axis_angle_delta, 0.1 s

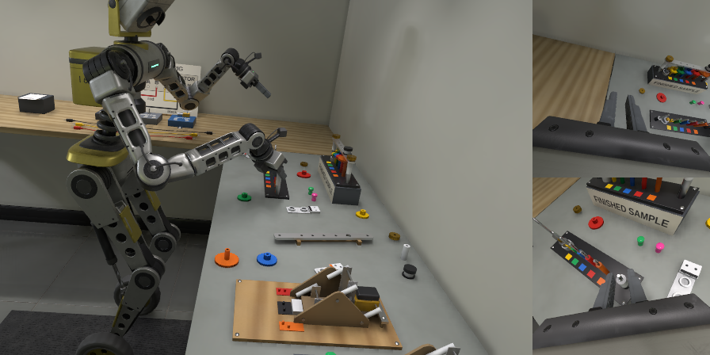R 544 -91 77, 47 53 -71, 75 -66 0, 23. L 476 351 253, 79 3 -62, 3 -100 0, 17. Base. Camera 487 -1275 535, 1 93 -37, 99 3 10

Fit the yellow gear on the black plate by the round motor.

right position: -0.9 -1.3 1.7; gripper: 4.1
left position: 0.0 0.0 0.0
